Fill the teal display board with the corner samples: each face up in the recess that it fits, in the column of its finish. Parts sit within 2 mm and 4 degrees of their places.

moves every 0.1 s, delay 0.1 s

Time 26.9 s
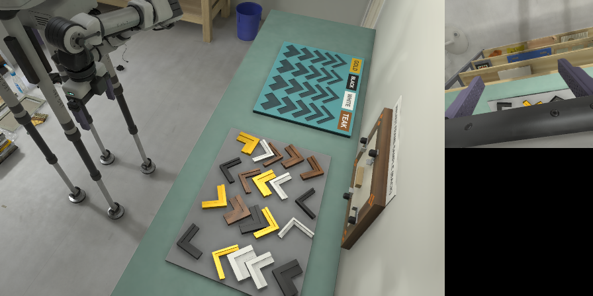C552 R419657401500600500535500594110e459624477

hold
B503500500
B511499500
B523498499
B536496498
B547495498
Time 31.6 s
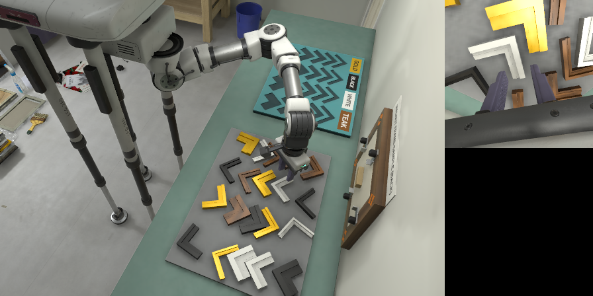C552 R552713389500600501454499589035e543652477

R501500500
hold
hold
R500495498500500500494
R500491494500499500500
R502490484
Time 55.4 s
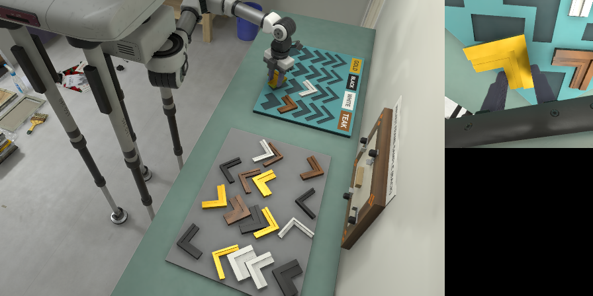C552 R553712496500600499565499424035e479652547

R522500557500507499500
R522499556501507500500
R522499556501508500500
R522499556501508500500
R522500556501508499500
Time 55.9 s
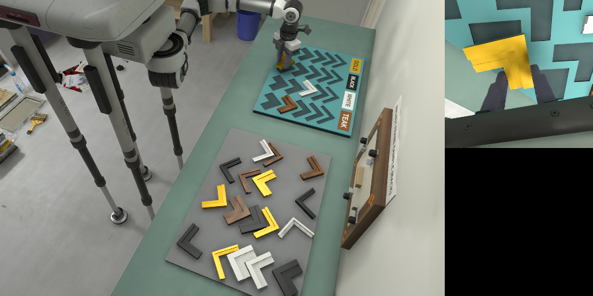C552 R565712528499600499553499415035e478655547

R521501554501508499500
R520503550501508499500
R517506543501507500500
R514508533501506500500
R509509520
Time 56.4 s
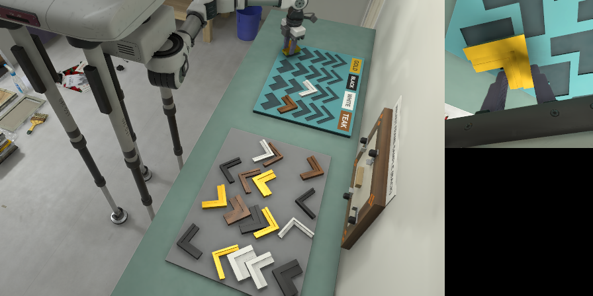C552 R574714551499600499543499410035e485658546

R505510509
R502507502
hold
hold
R501504500
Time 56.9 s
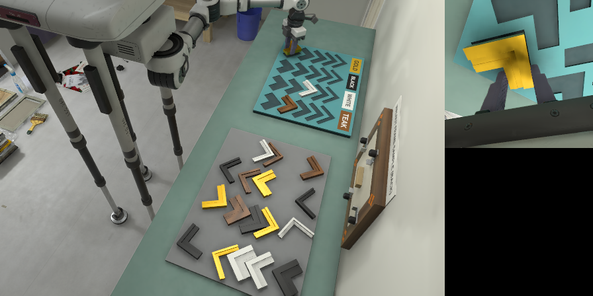C552 R576717556499600500541500409035e488660545

R501509500
R501511499
R501508499500500499500
R500506500
R500505501
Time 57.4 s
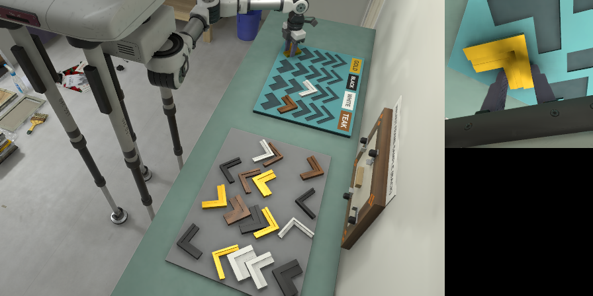C552 R577721556500600499541500409035e488662545

R500503500
R500503500
hold
hold
R500503500500500500510
R500503500500500500507
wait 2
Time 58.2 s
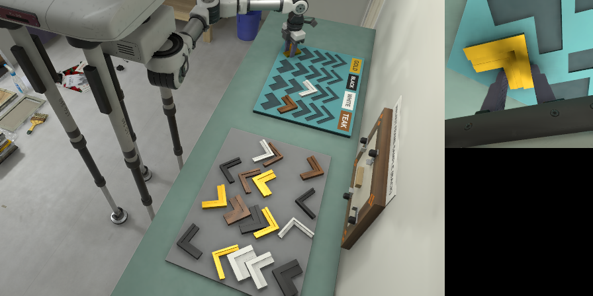C552 R577722556500600499541499409040e488662545

R500498500
R500492500
R499483495500501500500
R496476486500503500500
R493476473500507500500
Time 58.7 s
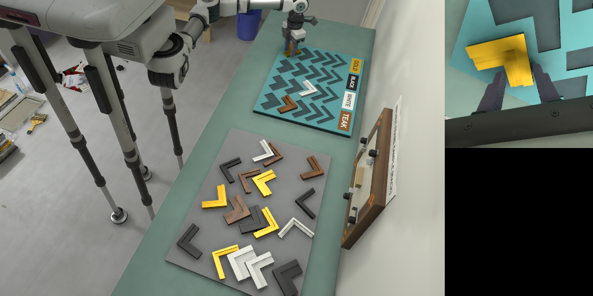C552 R576719556500600499540499408042e488661545

R489482459500513500500e489492503
R485490448500517501493e486498504
R483495443499518501500e490498503
R483498443499518501500e492497502
R483500443499518500500e495497501
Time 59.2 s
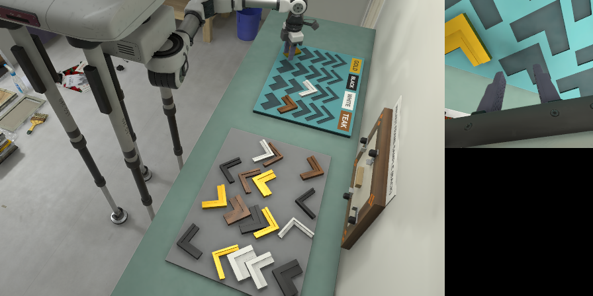C552 R571711535500600500520500402042e482657547

R482501443500518500500e497500501
R481501444499518500500
R481500444499518501500
R481501444499518501500
R480500443500518501500
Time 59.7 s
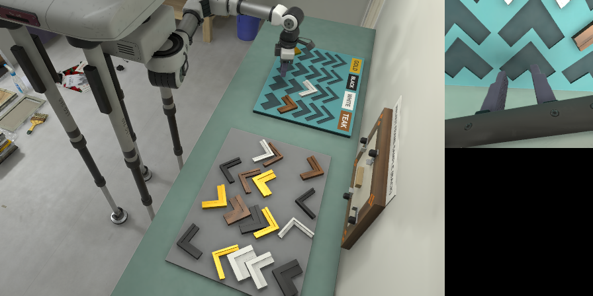C552 R561710507500600500488500401035e481656547

R480500444499518500500
R479500445499518500500
R479501445499518500500
R478501444500518501500
R478500444500518501500
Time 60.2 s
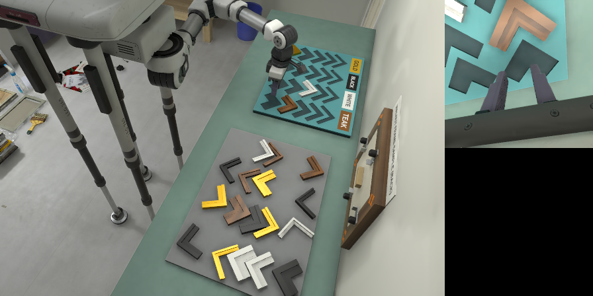C552 R552710482500600500461500408035e489655544

R477500445500518500500
R477500446499518500500
R476500446499518500500
R476500446499518501500e539498472
R475500446500518500500e542499466
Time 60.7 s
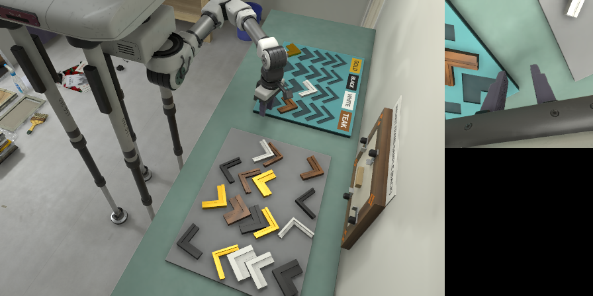C552 R541711455500600500434500425035e505652535

R475500446500518500500
R475500446499518500500
R475500447499518500500
R474500447500518500500
R473500447500518500500
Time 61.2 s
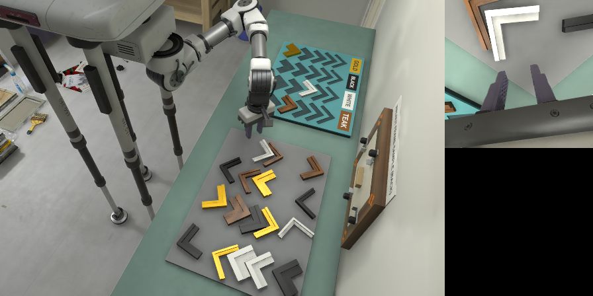C552 R527711425500600500412500452035e526651515

R472500447499518501500
R472500448499518501500
R471500448500518500500
R471500448500518500500
R471500448499518500500
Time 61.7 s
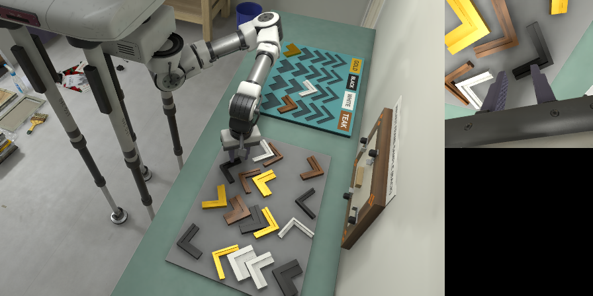C552 R513711399499600501402499481035e540648484

R471500449499518500500
R470499450499518500500
R469499449499518500500
R469500450499518500500
R469501450500518500500e489508437
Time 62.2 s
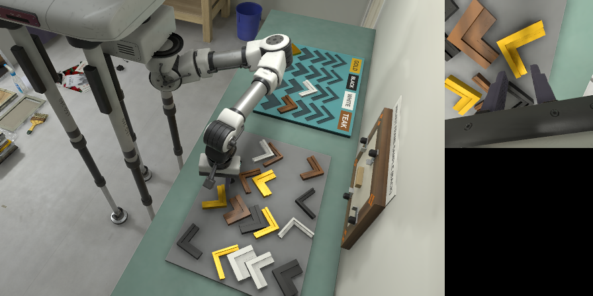C552 R498710374499600500401499513035e543647451

R470501451500518500500e486507442
R470502453499518500500e483507446
R473503459499518500500
R477505467499518500500
R484506475499515500500
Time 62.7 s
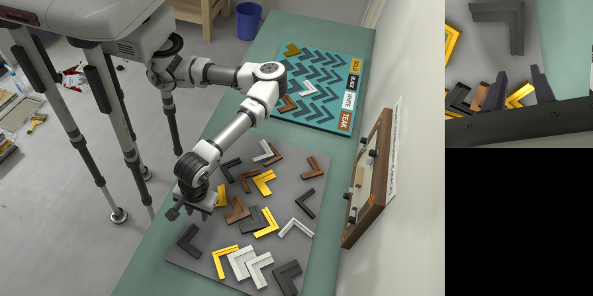C552 R483711350500600501410499543035e535650423

R489506483499511500500
R493504490500507500500
R497502495
hold
hold
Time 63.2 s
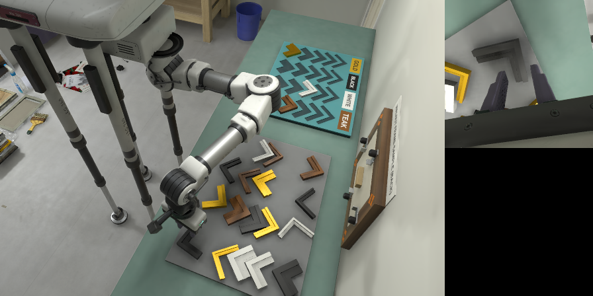C552 R478714342500600501419499558035e531653414

hold
R501505500
R501510500
R501515500
R501517500
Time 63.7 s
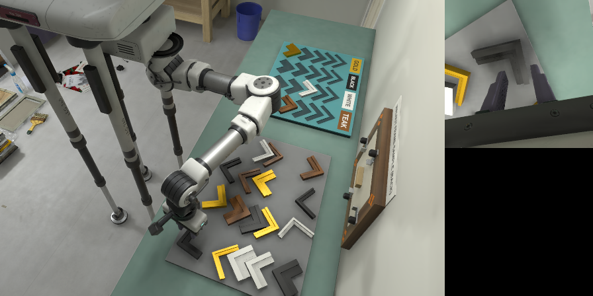C552 R478716342500600501419499558035e531653414

R501516500
R500512500
R500506500
hold
R500500500499500500500
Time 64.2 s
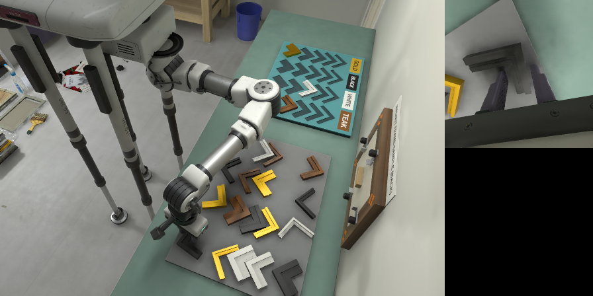C552 R478722342500600501419499558035e531657413

R500500500499500500477
hold
hold
hold
hold
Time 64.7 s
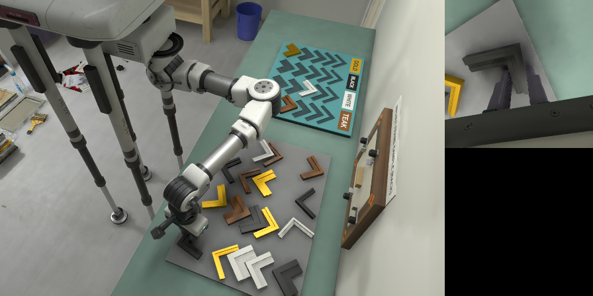C552 R478722342500600500419500558022e531657414

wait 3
R500493500
R501486501
R505479508500498500500
R512478518501495500500
R521482532501489500500
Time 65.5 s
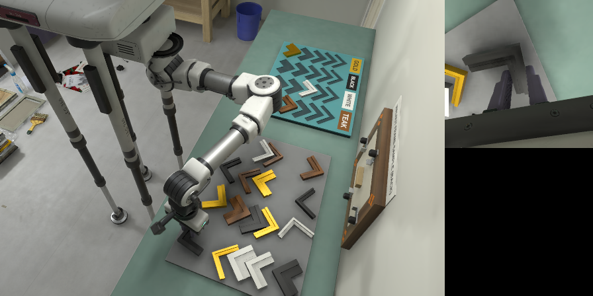C552 R479716344500600500418500557022e532654415

R528489542500484500500
R532495548500480500500
R533498549501479500500
R533500550501479500500
R534500550501480500500e510500561
